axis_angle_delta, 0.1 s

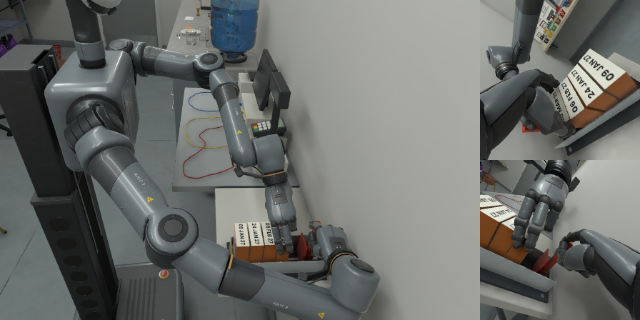R 583 -386 110, 9 41 -91, 20 88 42, 0, tips 35 78 94, 29 110 121, 6 40 65, -13 38 60. L 506 -325 111, 28 -3 -96, 8 100 -1, 79, tips 17 -1 123, 28 -96 124, 6 -97 125, -14 -43 56. Camera 267 -865 747, 17 80 -58, 98 -16 6

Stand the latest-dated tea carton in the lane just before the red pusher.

right position: 0.1 0.0 0.0; rotation: 0.28 0.02 -0.96 0.5; thumb: 0.0 0.0 0.0; index: 0.1 0.0 0.0; middle: 0.0 -0.1 0.0; ring: 0.0 0.0 0.0
left position: 0.1 0.1 3.2; rotation: 0.38 0.93 0.01 0.1; gripper: 9.6; thumb: 0.0 1.2 -0.1; index: 0.1 -0.9 -0.1; middle: 0.0 -1.0 0.0; ring: 0.0 0.2 0.6
